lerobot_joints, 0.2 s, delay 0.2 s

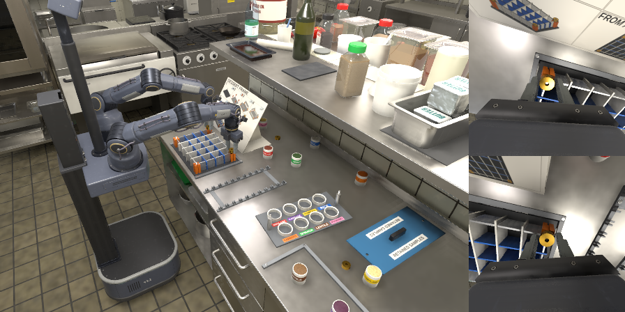R joints 28 55 41 77 -57 69 8, 567 -262 76, 0 0 -100, 32 -95 -1, 39. L joints -50 78 -63 69 46 67 8, 562 8 77, 0 0 -100, 20 -98 0, 38. Torso joints 580. Base. Camera -63 -1446 1009, 39 71 -59, 88 -48 0
{"right_j1.pos": 28.3, "right_j2.pos": 54.6, "right_j3.pos": 40.8, "right_j4.pos": 77.0, "right_j5.pos": -57.4, "right_j6.pos": 69.5, "right_j7.pos": 7.6, "right_grip.pos": 35, "left_j1.pos": -50.1, "left_j2.pos": 78.0, "left_j3.pos": -62.8, "left_j4.pos": 69.2, "left_j5.pos": 46.4, "left_j6.pos": 66.8, "left_j7.pos": 7.5, "left_grip.pos": 35, "t1.pos": 579.9, "forward.pos": 0.0, "left.pos": 0.0, "turn_left.pos": 0.0}

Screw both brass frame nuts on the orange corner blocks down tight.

{"right_j1.pos": 31.9, "right_j2.pos": 57.5, "right_j3.pos": 48.1, "right_j4.pos": 77.1, "right_j5.pos": -63.5, "right_j6.pos": 73.0, "right_j7.pos": -44.5, "right_grip.pos": 35, "left_j1.pos": -52.0, "left_j2.pos": 82.7, "left_j3.pos": -71.0, "left_j4.pos": 69.2, "left_j5.pos": 55.7, "left_j6.pos": 71.0, "left_j7.pos": 57.6, "left_grip.pos": 35, "t1.pos": 580.4, "forward.pos": 0.0, "left.pos": 0.0, "turn_left.pos": 0.0}
